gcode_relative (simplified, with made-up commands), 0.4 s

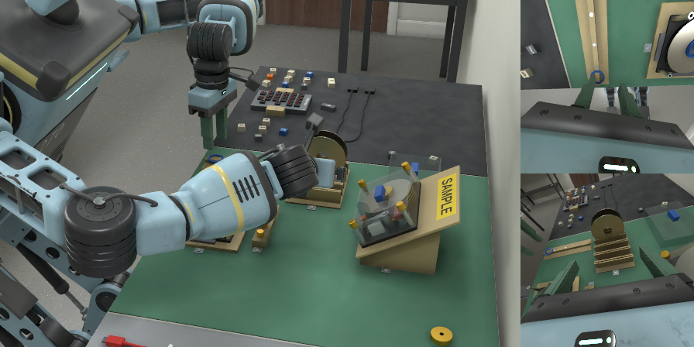R 593 11 99, -1 88 -47, 100 1 0, 110. L 378 130 75, 1 0 -100, -26 -97 0, 41. Base. Camera 774 -1112 765, -20 84 -51, 97 23 0

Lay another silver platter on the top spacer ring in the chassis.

T1 G91 G1 X3.7 Y76.8 Z-30.5 A2.3 B0.1 C0.3 S109.9
T2 G91 G1 X-6.1 Y19.1 Z-27.0
